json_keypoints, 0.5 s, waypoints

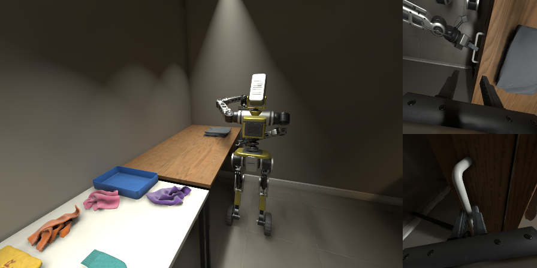R 448 175 732, 35 82 -46, 0 49 87, 12. L 469 148 1051, 0 0 -100, 7 100 0, 44. Base. Camera -1455 -62 1430, 90 34 -29, 34 -94 -3
{"right": {"points": [405.7, 77.0, 787.1, 448.2, 167.0, 718.2, 448.2, 182.6, 745.9]}, "left": {"points": [469.3, 147.9, 1171.4, 471.5, 179.9, 1051.4, 466.9, 116.2, 1051.3]}, "base": [0.0, 0.0, 0.000]}

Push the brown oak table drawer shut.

{"right": {"points": [406.3, 77.0, 786.4, 448.4, 170.3, 723.0, 448.4, 180.0, 740.5]}, "left": {"points": [469.7, 149.0, 1171.0, 471.8, 180.8, 1051.0, 467.3, 117.1, 1051.0]}, "base": [-0.1, 0.2, 0.000]}
